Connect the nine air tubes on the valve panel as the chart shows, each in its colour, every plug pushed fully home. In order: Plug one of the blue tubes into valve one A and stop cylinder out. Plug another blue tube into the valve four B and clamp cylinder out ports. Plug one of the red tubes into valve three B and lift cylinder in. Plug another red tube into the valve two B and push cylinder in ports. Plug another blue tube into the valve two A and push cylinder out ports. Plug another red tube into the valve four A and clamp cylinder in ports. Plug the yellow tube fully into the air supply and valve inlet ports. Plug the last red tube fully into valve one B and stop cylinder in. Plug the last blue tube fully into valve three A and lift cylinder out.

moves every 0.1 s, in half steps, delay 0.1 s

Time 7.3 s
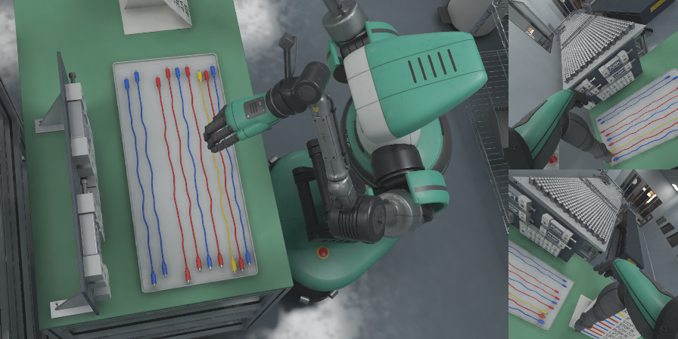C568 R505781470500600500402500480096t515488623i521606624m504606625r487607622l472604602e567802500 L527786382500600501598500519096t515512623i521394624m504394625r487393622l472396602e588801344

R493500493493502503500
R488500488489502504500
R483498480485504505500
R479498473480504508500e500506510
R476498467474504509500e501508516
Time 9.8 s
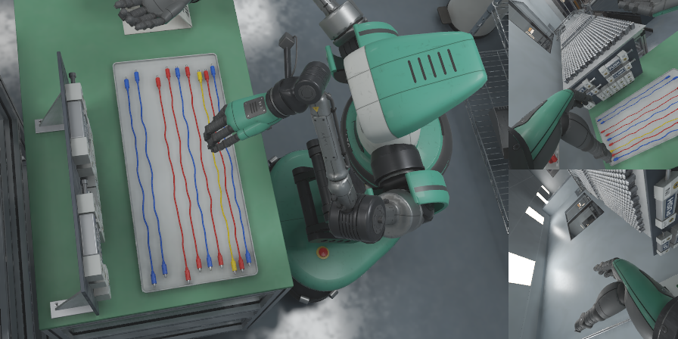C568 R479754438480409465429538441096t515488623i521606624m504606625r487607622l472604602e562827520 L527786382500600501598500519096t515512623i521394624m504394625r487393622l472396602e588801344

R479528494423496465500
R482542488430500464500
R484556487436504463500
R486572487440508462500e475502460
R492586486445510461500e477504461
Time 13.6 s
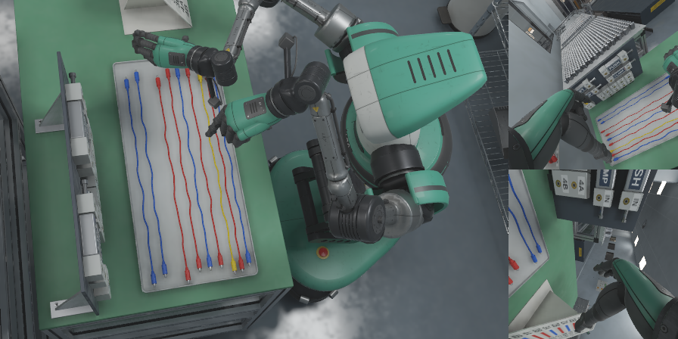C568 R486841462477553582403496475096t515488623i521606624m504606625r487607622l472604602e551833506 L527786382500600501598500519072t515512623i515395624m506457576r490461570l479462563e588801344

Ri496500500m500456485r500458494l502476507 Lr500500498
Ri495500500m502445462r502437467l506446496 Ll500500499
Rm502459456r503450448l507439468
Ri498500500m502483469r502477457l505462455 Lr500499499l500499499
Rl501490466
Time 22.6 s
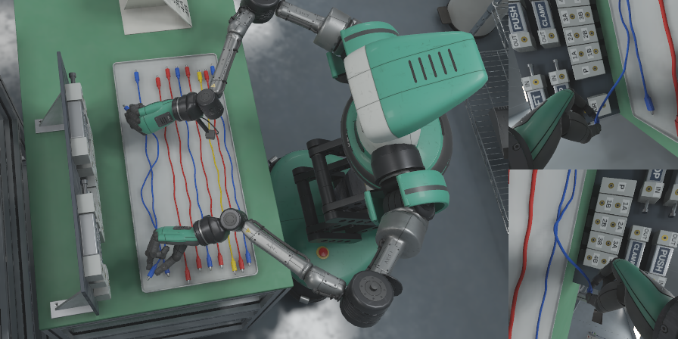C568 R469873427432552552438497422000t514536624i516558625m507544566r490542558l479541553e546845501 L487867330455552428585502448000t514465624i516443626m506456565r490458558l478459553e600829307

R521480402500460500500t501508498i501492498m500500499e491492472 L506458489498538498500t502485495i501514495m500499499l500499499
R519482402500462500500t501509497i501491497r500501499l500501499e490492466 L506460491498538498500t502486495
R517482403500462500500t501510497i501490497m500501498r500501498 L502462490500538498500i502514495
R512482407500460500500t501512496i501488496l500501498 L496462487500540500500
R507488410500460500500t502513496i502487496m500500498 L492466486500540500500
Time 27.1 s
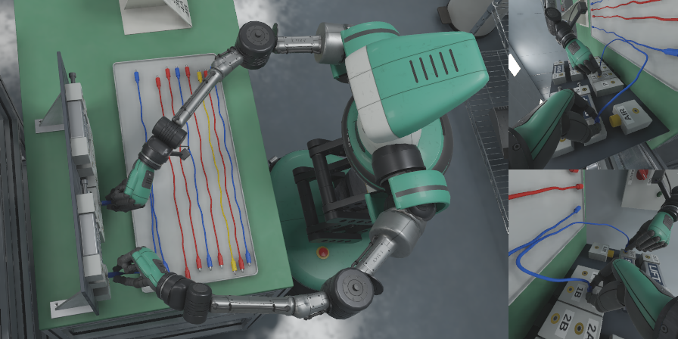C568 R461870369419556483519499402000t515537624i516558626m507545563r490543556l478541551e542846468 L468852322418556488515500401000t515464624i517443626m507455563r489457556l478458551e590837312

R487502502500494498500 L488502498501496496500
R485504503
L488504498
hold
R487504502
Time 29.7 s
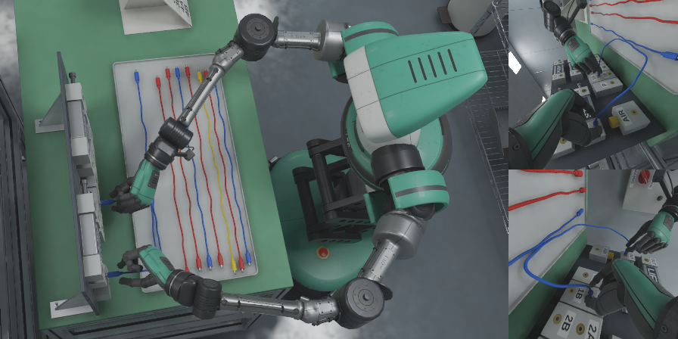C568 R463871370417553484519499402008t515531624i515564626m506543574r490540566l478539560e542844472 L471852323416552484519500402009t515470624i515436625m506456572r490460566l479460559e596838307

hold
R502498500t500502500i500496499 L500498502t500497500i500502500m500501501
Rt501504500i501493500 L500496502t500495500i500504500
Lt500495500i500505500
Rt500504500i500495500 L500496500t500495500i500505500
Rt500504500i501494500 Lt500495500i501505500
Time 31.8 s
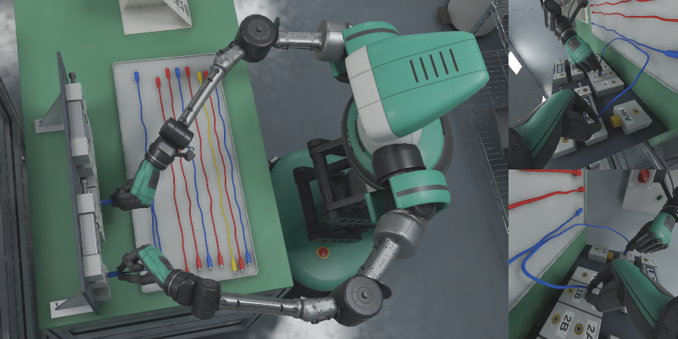C568 R463870370417553484518500402000t516536624i518553626m506543565r491541558l479541552e542844471 L471851323416552484519500402000t516461624i516445625m506456566r490459558l479460553e594838308

L480508490
Rm500501499r500501499l500501499 L481508492m500499499r499499499l500499499
Lt499489496i502510496
Lt499491497i501508497m500499500r500499500
Lt499492498i501507498m500500502r500500502l501501502
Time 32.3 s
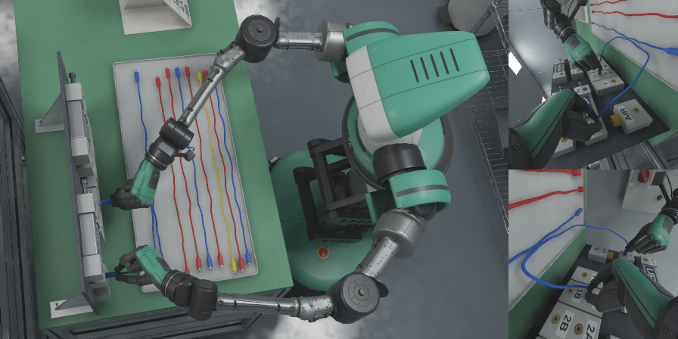C568 R463870370417553484518499402000t516536624i518553626m506545563r490542556l478542551e542844471 L469851322416553484518500402000t517462624i516445625m506455563r490458556l478458551e593838309

L487504495
R490502498 L496502499i501507498m500501503r500501502l501501502
R490500498 L504502501
R486500499 L504502503
R482500500 Lt500490497i502508497r500500501l500500501
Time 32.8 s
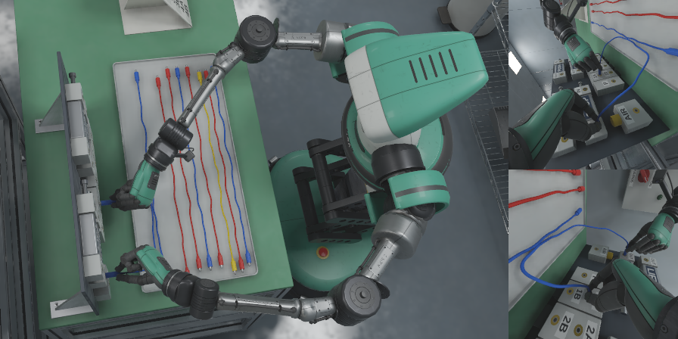C568 R463870369417553484519499402000t517536624i518553626m506545563r490542556l478542551e542844470 L470851322416552484519500402000t516462625i516444625m506456567r490458559l479459553e594838308

R479500502 Lt500489497i501510497m500500499r500499500
R479502502 L498502502t501488496i502511496r500499499l500500499
R484504501 Lt501487496i502512496m500499498
R485502503 Lt501489497i502509497m500499498r500500498l500499498
Lt501491497i501508497
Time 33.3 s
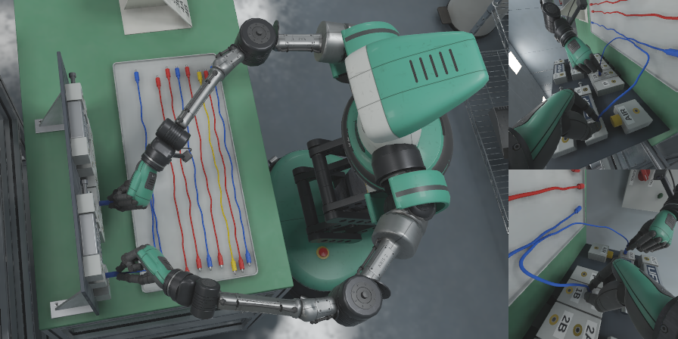C568 R462870369417554484519499402000t518536625i518552626m506545563r490542556l478542551e542844469 L470851323416552484519500402000t515461625i517445626m506455565r490458558l478459552e594838308

Lt501489496i501510496m500500499
R487502502 Lt501487496i502512496m500500499r500499499
R498502502 L500500500t501486495i502513495l500500499
R506500501 L502500500t501485495m500500499
R508500502 L502500500t501489496i501510496
Lt501493498i501506498l501500500
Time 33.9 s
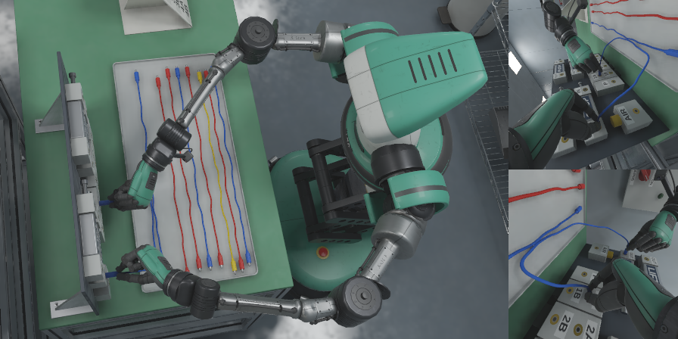C568 R462870369417553484518500402000t516536625i518552626m506545563r490542556l478542551e542844470 L470851323416552484519500402000t515461625i516445626m506455563r490457556l478458551e595838307

L502498500m500500501r500501501l501500501
Lm500501502l501501502e504492501
Lr500501502
hold
R504498499
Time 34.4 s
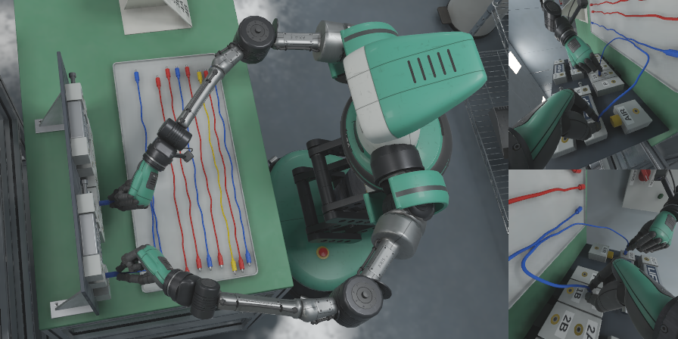C568 R462870369417553484518499402000t515536624i518552626m506545563r490542556l478542551e542844470 L470851323416552484519500402000t515461625i516445626m506456565r490458558l479459553e595837307

Rt501513496i501488495m500500501r500501500l500500501 Lt501493498i501506498m500500501l500500501
Rt501505498i500497498m500499505r500499504l500500503 Lt500499499i500500499m500500502r500501503l500501503
Rt500497499i499507499m500498508r500498508l500499505 Lt500506500i499494500m500500507r500503504
Rt500494500i498510500m500500506l501498504 Lt500508500i499493500m500499505r500503504
Rt500494500i498511500m500500506l500499503 Lt500508499i499493500m500499504r500501503l500500502
Ri498506500m500499504r500500502 Lt500504500m500500502r500500502
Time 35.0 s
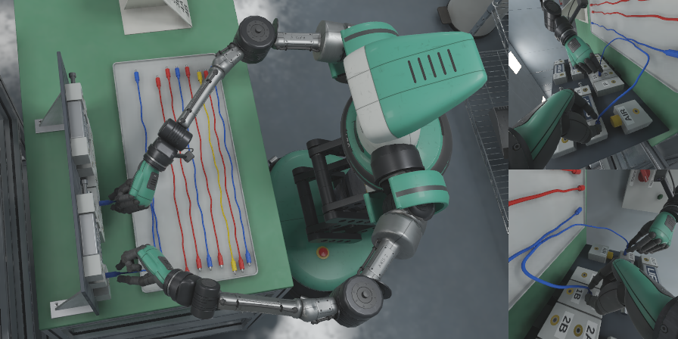C568 R463870369417553484518499402005t515532624i517560625m506544570r490540563l478540556e542844470 L471851323416552484519500402005t515467625i515439625m507456571r490461563l478460556e595837308

Rt500499500m500499503r500500502l500500502 Ll500500502
Ri499500500m500500501r500500502 Lm500501501r500500502
Lm500501501r500499501l500500502
Rl500500501 Lr500499501
R511494504 L514494503500498500500m500500501l501500501
R529484510500504500500 L533484508500496500500
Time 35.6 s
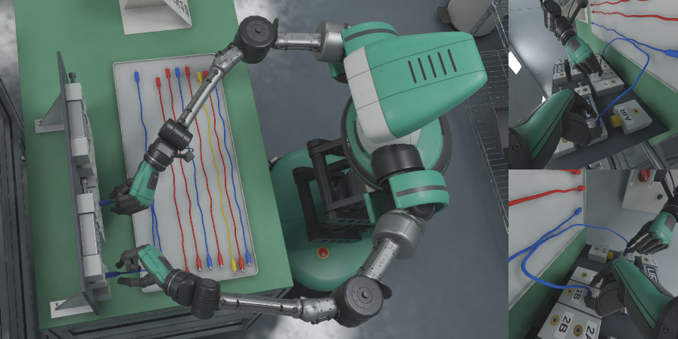C568 R463870369417553484518499402008t515530624i515564625m506543574r490540566l478540558e542844470 L471851323416552484519500402009t515470625i515437625m507457574r490460565l478461559e595837307

R551476520500512500500l501499501 L559474513500486500500
R571474532500520500500 L578470519500476500500
R577478542500528500500e506472552 L585476523500468500500e587464470
R572484547498534500500e506478540 L581486526500464500500e577464482
R559490552498538500500 L566496525502462500500e557474491
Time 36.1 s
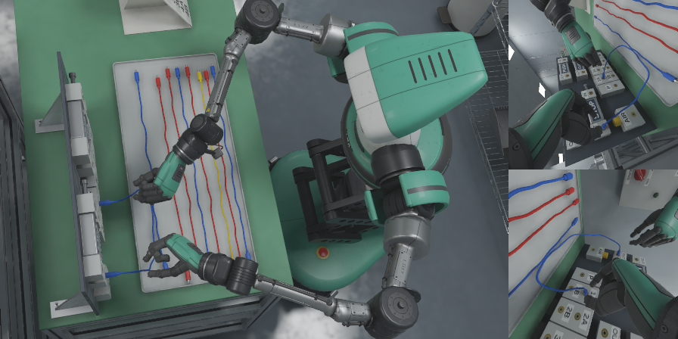C568 R478865377415553497502499400008t515530624i515564625m506543574r490540566l479539559e543838481 L488846326421552468538500407009t515470625i515436625m507456574r491460566l479460559e611831301

R543494559500538500500 L551504522502462498500e534494492
R530498567500538500500 L537510519500460498500
R518504577500538500500 L527516518500460500500
R506506585500540500500 L519520518500460502500
R497506587502540500500 L511524516502460502500
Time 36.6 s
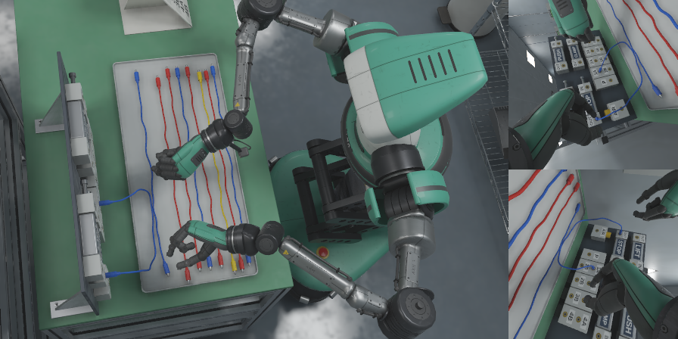C568 R487864396418552524469497405008t515530624i515564625m506543574r490540566l479539559e545836490 L500848331436552443567501426009t515470625i515436625m507456574r491460566l479460559e619828299

R490508592502538498500e508498530 L503526515502460502500
R483510597500538498500e510498533 L499530514502462500500
R478512600500538500500e510502533 L497534516500462500500
R476512601500538500500e510506533 L493536515500460500500
R474514601500538498500e510506531 L489538514500460500500
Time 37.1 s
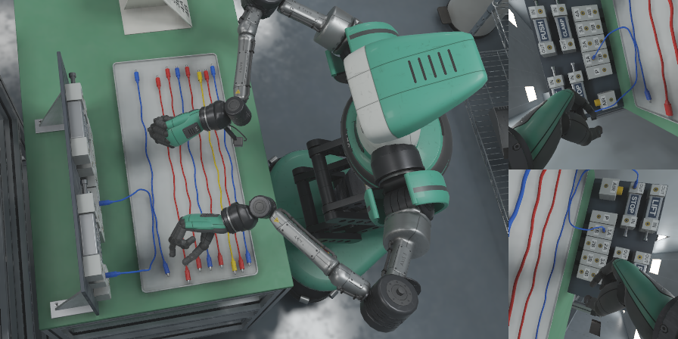C568 R484867421431553550439496421008t515530624i515564625m506543574r490540566l479539559e547836499 L501856334460552425589502454009t515470625i515436625m507456574r491460566l479460559e609823305

R470514600500538500500e511506529 L486538511500462500500
R469516598502538500500 L486540511500462500500
R469522596502538500500 L486544511500462500500
R468524590500538500500 L482546509500462502500
R467528583500538500500 L480550508500462500500e438512559
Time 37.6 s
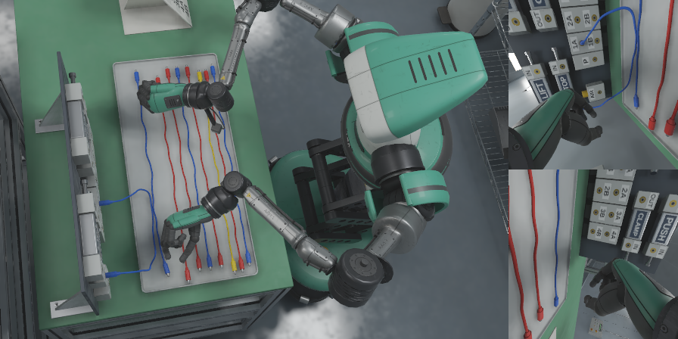C568 R477872448452553570416496446008t515530624i515564625m506543574r490540566l479539559e550839506 L499867337488553416599503488009t515470625i515436625m507456574r490460566l479460559e591821317

R468532571500536500500e495508493 L478552506500462500500
R466538559500534502500 L476556506502462500500
R472538539500528502500 L479554502502468502500
R480538520500522500500 L482546499500476500500
R487524506500514500500 L486528497500486500500
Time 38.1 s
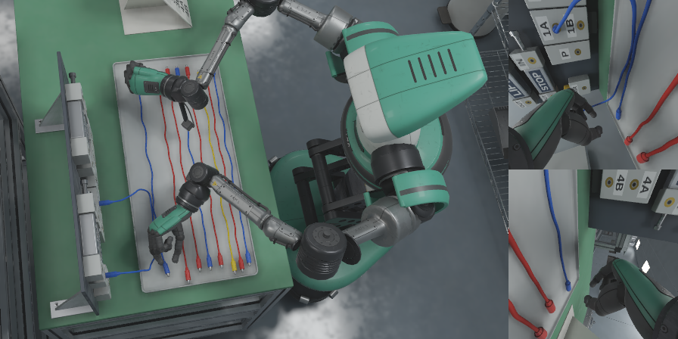C568 R469881464475554581404496473008t515530624i515564625m506543574r490540566l479539559e548843504 L494881338516554417598503520009t515470625i515436625m507456574r490460566l479460559e575828332

hold
hold
hold
hold
L500500500
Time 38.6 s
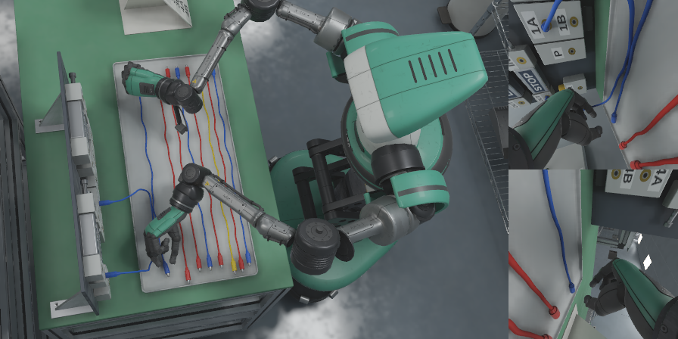C568 R468883464479554582403496477008t515530624i515564625m506543574r490540566l479539559e547844501 L493884337519554418597503524009t515470625i515436625m507456574r490460566l479460559e573831336

R500500500 L498500500
hold
hold
hold
R502516500500494500500 L502516498498502500500
R504532501500488500500 L502532498498506500500
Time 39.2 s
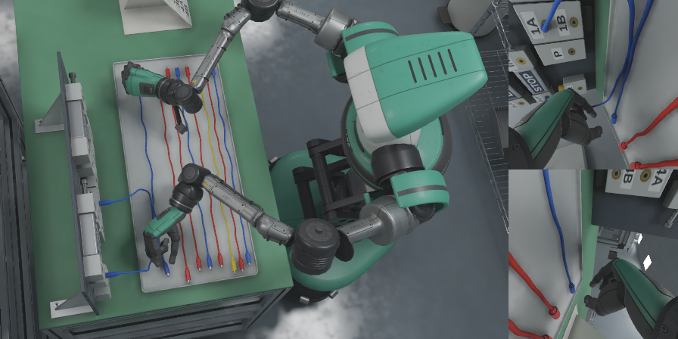C568 R468884464479554582403496477008t515530624i515564625m506543574r490540566l479539559e547844502 L492884337519554418597503524009t515470625i515436625m507456574r491460566l479460559e573831336

R504538501500488500500 L500538498500506500500
R502532500500492502500 L500532500
R502526500 L500526500500502502500
R502518500 L500518500
R498512500 L498512500
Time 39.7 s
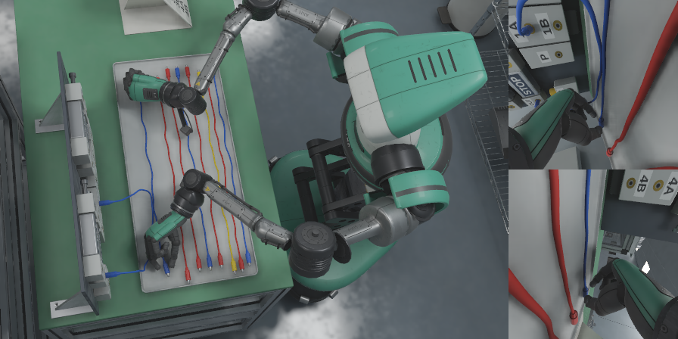C568 R469892464472554580405495470008t515530624i515564625m506543574r490540566l479539559e548848505 L492892337516553417598503521009t515470625i515436625m507456574r491460566l479460559e572835335

R496508499 L496508499
R498506500 L498506500
R498506500 L500506500e499496504
hold
Rt503500500 Lt503499499i500501500
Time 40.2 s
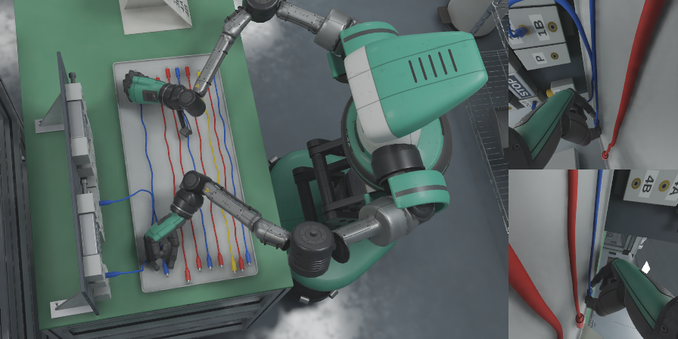C568 R468894464472554580405495470008t513530624i515564625m506543574r490540566l479539559e547849504 L492894337516553417598504521009t513470625i515436625m507456574r490460566l479460559e571836335

hold
Lt504500499
Rt503502500i500498500 Lt503498500i500503500
Rt502504500i500496500 Lt502497501i501505500
hold
Rt502504500i501495500 Lt502496500i501507499
Rt502504500i501494500 Lt502494500i501507500
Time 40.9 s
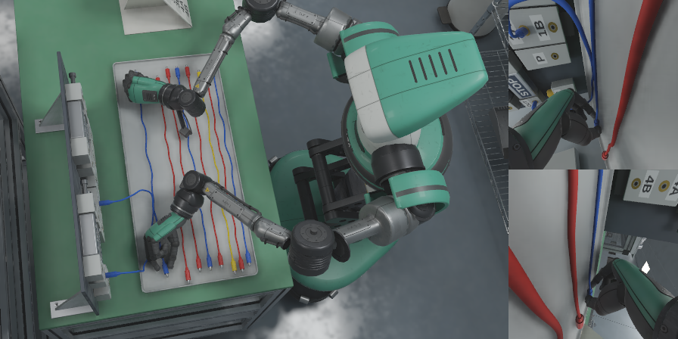C568 R468894464472554580405495470006t513532624i515562626m506543574r490540566l479539559e547849504 L492894337515553416598504520007t513469625i515438626m507456574r491460566l479460559e571836336

Rt502504500i501493499 Lt502494500i501507500
R500504502500500498500t501504500i501492499 Lt501495500i501508499
Rt501504500i501492499
Rt501503499i501494498 Lt502491497i502513496m500500499r500500499l500500499
Rt502507497i502490496m500500498r500500498l500500499 Lt502486495i503518494m500500497r500500497l500500497
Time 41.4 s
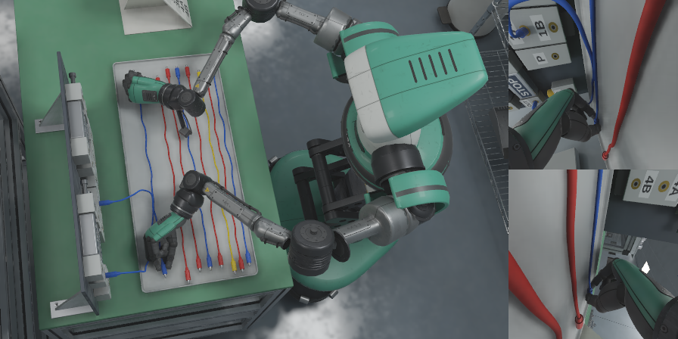C568 R468894464472553580405495470001t514535625i515559627m506543574r490540566l479539559e547849504 L492894337515553416598504520001t514465625i515441627m507456574r491460566l479460559e571836336

Rt502512495i502485494m500500497r500500497l500500497 Lt502485495i503519494
Rt502512496i503485495m500500497l501500497 Lt502486495i503519493m500500497r500500497
Rm500500497r500500497 Lm500500497r500500497l501499498
Rm500500497r500500497l501501498 L500504498m500500497l501499498
Rm500500497l500500498 Lm500500497r499500497l500499498
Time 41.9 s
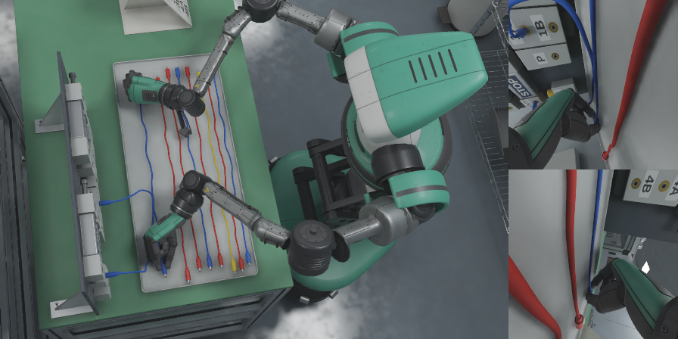C568 R468893464472553580405495470000t514536624i516558626m506544571r490540563l479539556e547849504 L492894337515553416598505520000t514463624i516442627m507456570r491460562l479460556e571836336

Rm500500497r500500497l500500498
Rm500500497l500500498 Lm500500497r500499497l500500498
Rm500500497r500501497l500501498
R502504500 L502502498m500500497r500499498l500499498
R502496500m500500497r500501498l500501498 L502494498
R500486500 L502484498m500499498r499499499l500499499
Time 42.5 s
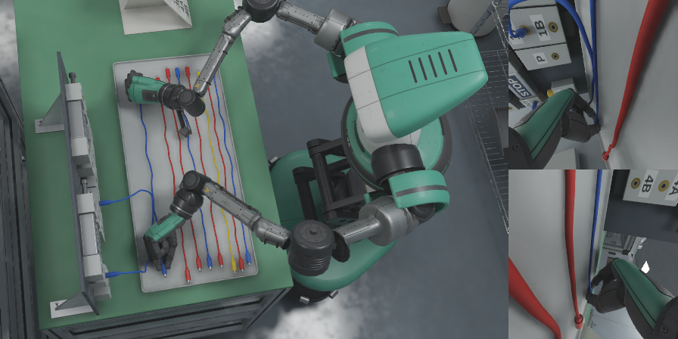C568 R468893464472553580405495470000t514537624i516558626m506544565r490541558l479540553e547849504 L492894337515553416598504520000t514463624i516443627m507456565r490459557l479459552e571836336

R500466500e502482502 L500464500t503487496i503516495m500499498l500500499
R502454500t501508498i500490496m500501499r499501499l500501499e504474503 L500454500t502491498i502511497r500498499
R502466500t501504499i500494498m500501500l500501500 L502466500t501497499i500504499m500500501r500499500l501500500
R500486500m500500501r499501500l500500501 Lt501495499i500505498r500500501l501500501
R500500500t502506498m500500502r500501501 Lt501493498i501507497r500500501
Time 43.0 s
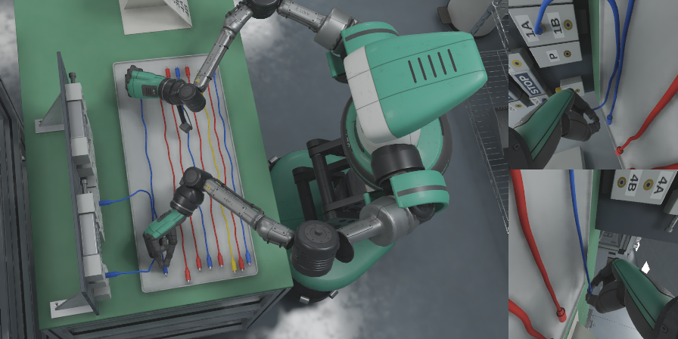C568 R468886464472554580405496470001t514535624i516557626m507545563r490542556l478542551e548845504 L492886337515553417598504521000t514460624i517449625m507455563r490457556l478458551e573832335

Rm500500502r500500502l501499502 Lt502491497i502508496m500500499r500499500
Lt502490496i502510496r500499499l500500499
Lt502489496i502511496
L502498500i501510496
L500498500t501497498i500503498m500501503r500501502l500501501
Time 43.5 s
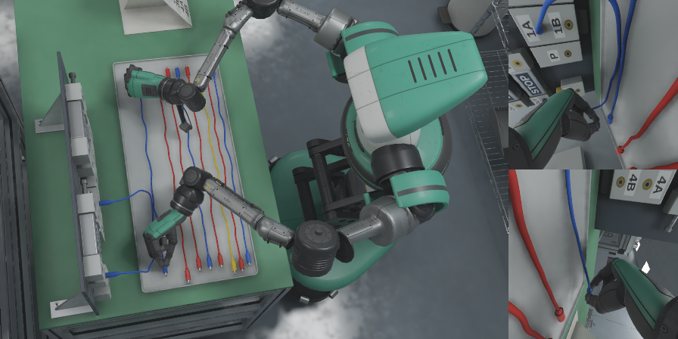C568 R468886464472554580405496470001t515535624i516557626m507545565r490542559l479541553e548845504 L492886337516553417598504521000t515459623i517449625m507455563r490457556l478458551e573832335

L500496500t501506500i499492500m500501506r500502506l501502505
L500494500t501511501i499486501m499500507l500501506
L502494500m500500504l500501504
L500494500i499493501m500500502r500500502
L500494500m500500502r500500502l500500502
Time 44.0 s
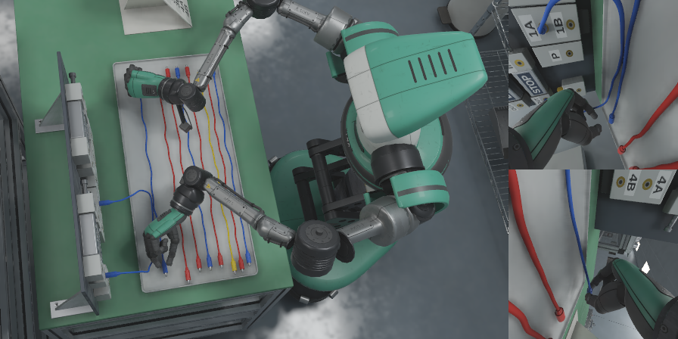C568 R468886464472554580405496470001t515535624i516557626m507545565r490542559l479541553e548845504 L492885337516553417598504521006t515468624i516438625m506456570r490459562l478460557e573832335

L500494500r500500502
Lm500500502r500500502
L502496500m500500502l501500501
Lt500499500i500501500r500501501
L500496500m500500502r500501501
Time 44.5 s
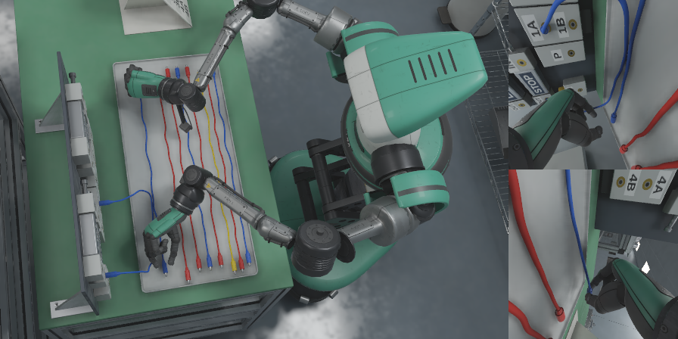C568 R468886464472554580405496470001t515535624i516557626m507545565r490542559l479541553e548845504 L492884337516553417598504521010t515471624i516436626m506456573r490459565l478460559e573831335

Ll500501501
hold
hold
hold
L502516502500508500500
L503532505500514500500
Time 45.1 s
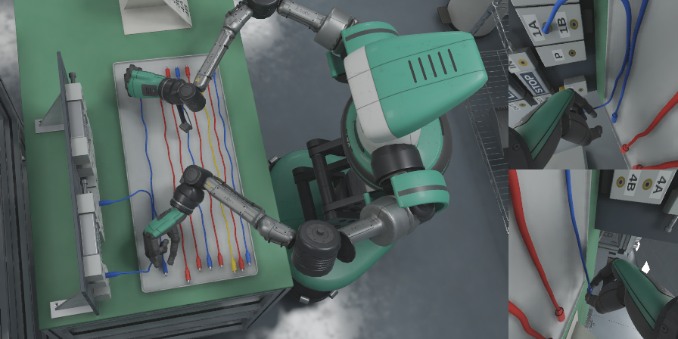C568 R468886464472554580405496470001t515535624i516557626m507545565r490542559l479541553e548845504 L492884337515553417598504520008t515470624i516437626m507456574r490460566l478461560e573831335

L506538503500514500500
L504532503500510500500
L502526500500506500500
L500518500
L496512499
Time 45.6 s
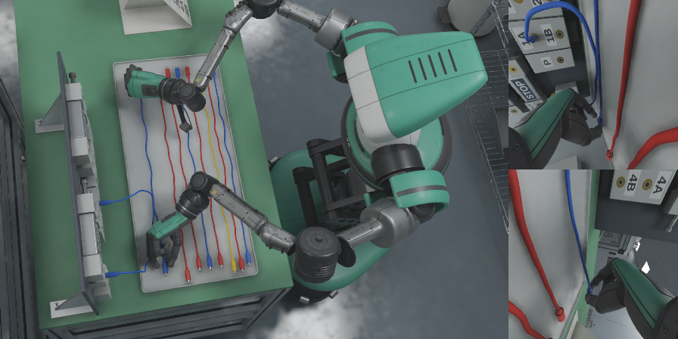C568 R468886464472554580405496470001t515535624i516557626m507545565r490542559l479541553e548845504 L492892338507553415599504511008t515470624i516437626m507456574r490460566l478461560e574834332

L496508499
Rt500506498m500500501 L498506500
L500506500
hold
hold
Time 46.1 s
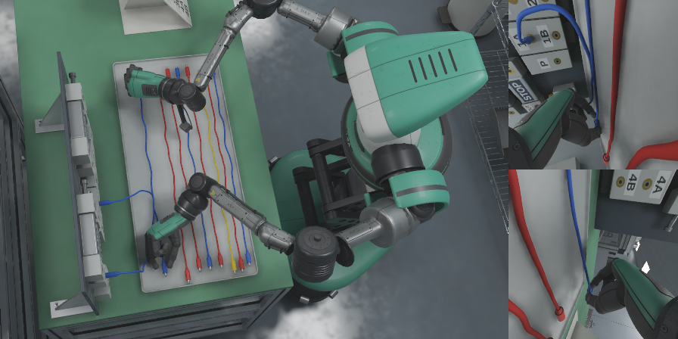C568 R468886464472554580405496470001t514535624i516557626m507545566r490542559l479541553e548845504 L491894338507553415599504511008t514470624i515437626m507456574r490460566l478461560e573835332

Lt502498500i501504499
Lt502495500i501507500
Li501506500
L500504498t502495500i501507500
Lt501495500i501509499
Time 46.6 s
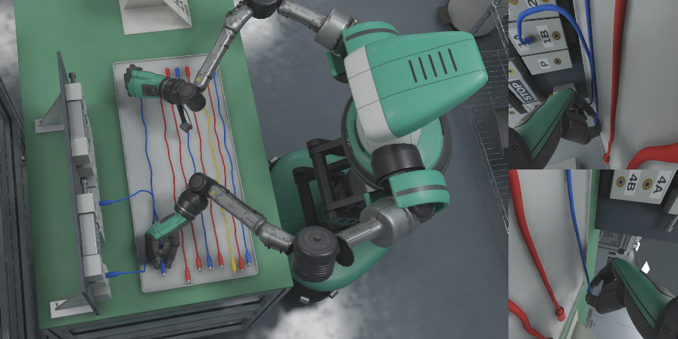C568 R468886464472554580405496470001t514535624i516557626m507545566r490542559l479541553e548845504 L491894338507553415599504511004t514466624i515439627m507456574r490460566l478461560e573835332

Lt501495500i501510499
Lt501497499i501508498
Lt502491497i502514496m500500498r500500499l500500499
Lt503485495i503518494m500500497r500500497l501500497
Lt503482495i503518494m500500497
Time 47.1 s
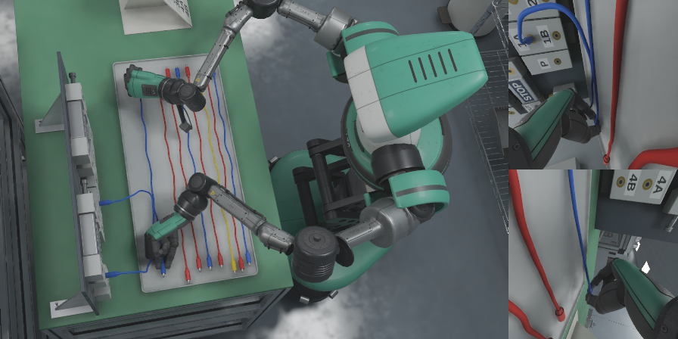C568 R468886464472554580405496470001t514535624i516557626m507545566r490542559l479541553e548845504 L491894338507553415599504511001t513466625i516445626m507456573r490460565l478461559e573835332

Lm500500497r500500497l501499497
Li503517494m500500497r500500497l501499497
L502502498m500500497r500500497
hold
L502504498m500500497r500500497l500500498
hold
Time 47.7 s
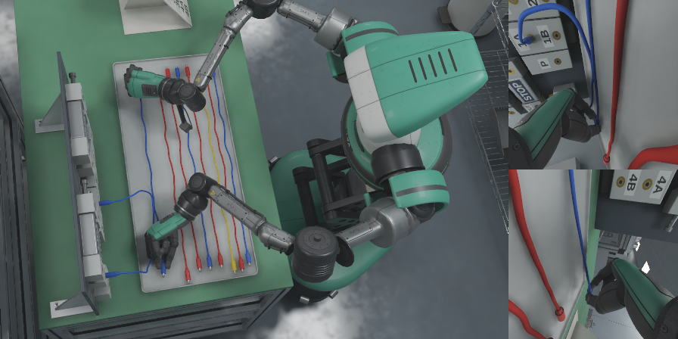C568 R468886464472554580405496470001t514535624i516557626m507545566r490542559l479541553e548845504 L491894338507553415599504510000t514466625i516445626m507456568r490460560l479460555e573835332

L502502498
L502494498m500500497r500499498l500499498e502490502
L502482498
L500464500t503484495i503516494
L500454500t502488497i502512496m500499499r499498499l500499499
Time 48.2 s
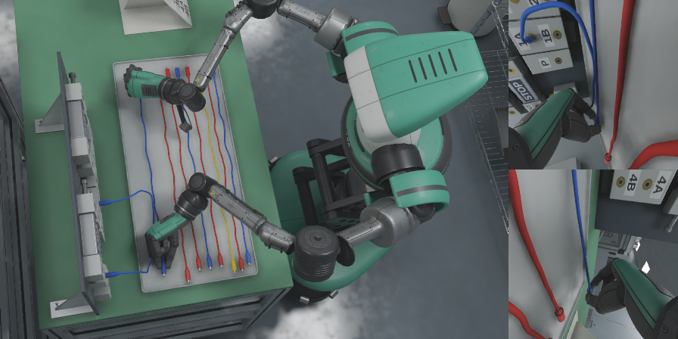C568 R468886464472554580405496470001t514535624i516557626m507545566r490542559l479541553e548845504 L491892337507553415599504511000t514466625i516445626m507456564r491459557l479459552e574834332

L500466500t502490497i501510497m500499500r499498500l500499500
Lm500500501r499499501l500500501
Lm500501502r500500502
Lt502489497l500501502
R502496500500498500500 L504496503500502500500
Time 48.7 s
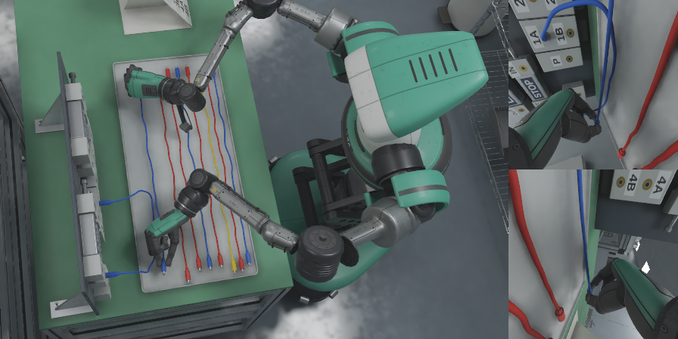C568 R468886464472554580405496470001t514535624i516557626m507545566r490542559l479541553e548845504 L491886337507553415599504511001t514467625i516445626m507456564r490458557l478459552e575831332

R513484496500486500500 L513482509500514500500
R524474492500472500500 L521466516500528500500
R531470486500464500500 L525456527498536500500e540466463
R531472478500462500500t502507499 L521454539498538500500e539466469
R528480471500462498500t502506499 L516458546500538498500e536470474
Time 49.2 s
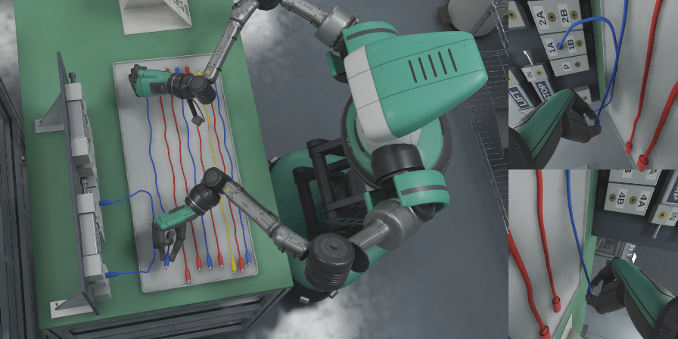C568 R472882462459553574411496454001t514535624i516557626m507545566r490542559l479541553e552843512 L494880341493552415600504493001t513467625i516445626m507456565r490458558l478459553e581826326

R525480466500462498500t502508498i501493497 L511456549500538498500
R526486462502462498500t501506498i501494498 L510458551500538500500
R524486460500462500500t501508498i501493498m500500499 L508458554500538500500
R523488458500462500500t500506498i500494498r500501499l500500499 L507458556500536500500t502488497i502511497
R521490455500462500500t501507498 L505458560498538498500i502510497
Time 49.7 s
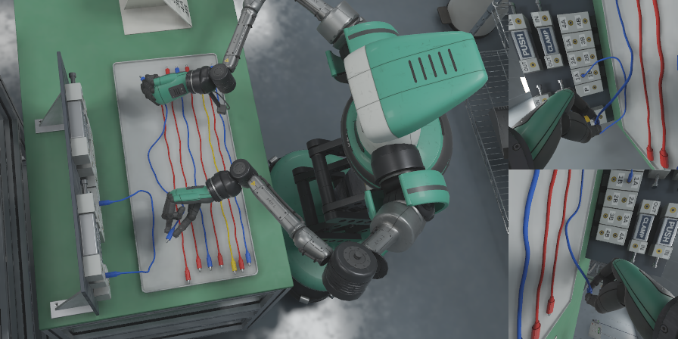C568 R478877452436553556433497426001t515535624i516557626m507545566r490542559l479541553e558843520 L496869355464552423591503459001t513467625i516445626m507456565r490458558l478459553e589821320

R521492453500462500500t501508497i501492497e513494515 L502458562498538498500t502487496i502511496l501500499e517484495
R520492451500462500500t501507498i501493498e512492512 L500458561500538500500t502487497i501511497e515484497
R518494450500460498500t501508498i501492498 L496460560500538500500t502487496i501512496r500500499e511488498
R512492451500460498500t501510497i501491497m500500499r500500499l500501499 L490460559500538500500t503486496i502514495m500499499r500499498l500499499e508490500
R501498453500462498500t501511497i502489497m500500498 L483464556500538498500t503485496i503516495m500499498
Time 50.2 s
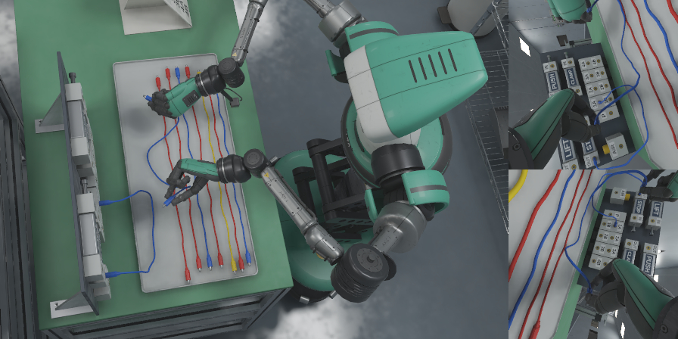C568 R483875438421552531462498407001t515535624i516557626m507545565r490543558l478541552e561842524 L495858371440551439572502431000t513466625i516444627m507456565r490458558l479459553e593817319

R491500453500462500500t501512496i502488496r500501498 L474464552500538498500t503484495i503518494l500499499
R479502451500462500500t502514495i502487495 L461468545500540498500t503482494i503519493
R469504451500462500500 L452474539500538498500
R454506456500466500500e478472465 L437478529500534500500i503517494
R442510462500468498500t502512496e474462454 L427484518500530500500
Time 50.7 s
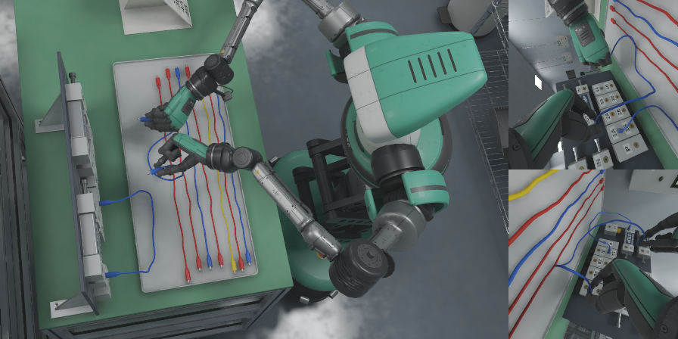C568 R479875424415552503496499400000t514536624i516557626m507545563r490543556l478542551e559841521 L486850386424552462544500410001t513466625i517446626m507455563r490457557l478458551e591816321

R435510469500472500500e472468448 L423490509502526500500
R429512476500480500500e469502451 L424498502502522500500
R432510481500486502500 L429500496500516500500
R448512486500488500500 L442504493500512500500
R465508493500492500500 L460502494
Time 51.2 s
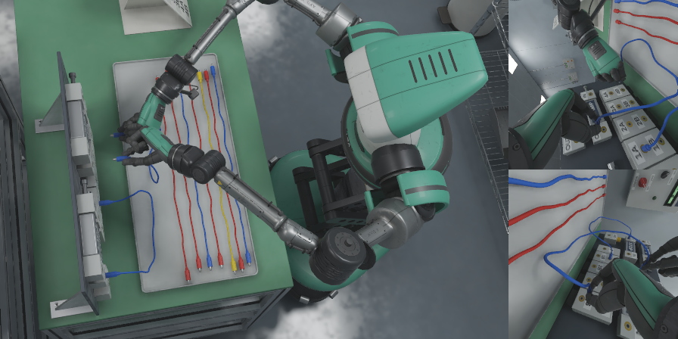C568 R463878415416553485518499402000t514535624i516557626m507545563r490543556l478542551e551838509 L467847389418553480524500403000t513466625i518446626m507455563r490457557l478458551e581822329

R484502497 Lt506482494m500500499r500500499
Ri502489496 L498498500t505485496i500514495
Rt501508498i501493498 Lt505489497i499510497
Rt501506499i501495499r500499501 Li500509497m500500502r500500501
Rm500500501l501499501 L500502500500502500500i501508498l500501501
